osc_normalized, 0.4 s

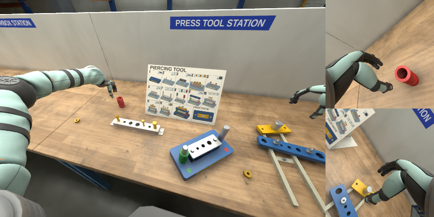R 557 -386 224, 1 -1 -100, 97 26 0, 64, tips 13 1 104, 20 77 105, 5 78 105. L 646 489 97, 0 0 -100, -96 -30 0, 50, tips 12 -8 105, 20 -71 105, 6 -70 105. Base. Camera 143 25 517, 70 19 -68, 24 -97 -3

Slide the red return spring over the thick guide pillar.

[0.000, -0.015, -0.005, 0.000, 0.000, 0.000, -0.60, 0.000, 0.000, 0.000, 0.000, 0.000, 0.000, 0.000, 0.000, 0.000, -0.008, -0.074, 0.065, 0.001, 0.002, -0.069, -0.23, 0.000, 0.000, 0.000, 0.000, 0.000, 0.000, 0.000, 0.000, 0.000, 0.000, 0.000, 0.000]
